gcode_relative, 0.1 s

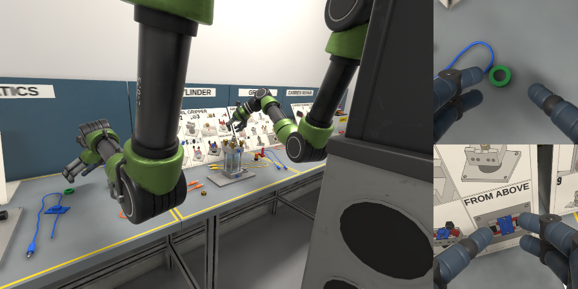R 640 -319 172, 65 -12 -75, -18 -98 0, 23, tips 0 -20 146, 12 19 147, -12 20 147. L 649 378 68, 39 56 -73, 70 -70 -16, 40, tips 0 29 145, 12 -28 147, -12 -28 146. Base. Camera -152 318 388, 79 -53 -29, -55 -83 3

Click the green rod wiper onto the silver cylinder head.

T1 G91 G1 X0.0 Y0.0 Z0.0 A0.0 B0.0 C0.0 S22.6
T2 G91 G1 X1.4 Y1.4 Z-0.8
